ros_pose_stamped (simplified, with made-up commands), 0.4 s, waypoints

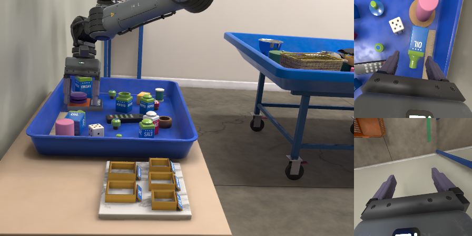R 350 -469 167, 0 0 -100, 0 100 0, 94. L 365 242 80, 3 36 -93, 100 -7 0, 70. Base. Camera 220 1375 441, -12 -94 -33, -99 10 8
right_pose: {position: {x: 0.3505, y: -0.4690, z: 0.1674}, orientation: {x: 0.000, y: 1.000, z: 0.000, w: 0.000}}
right_gripper: {position: 0.0940}
left_pose: {position: {x: 0.3650, y: 0.2422, z: 0.0802}, orientation: {x: -0.721, y: -0.669, z: -0.133, w: 0.125}}
left_gripper: {position: 0.0700}
base: {forward: 0.0000, left: 0.0000, turn_left: 0.000}

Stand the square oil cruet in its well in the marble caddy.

right_pose: {position: {x: 0.3499, y: -0.4691, z: 0.1667}, orientation: {x: 0.000, y: 1.000, z: 0.000, w: 0.000}}
left_pose: {position: {x: 0.3714, y: 0.2567, z: 0.0602}, orientation: {x: -0.704, y: -0.653, z: -0.204, w: 0.191}}
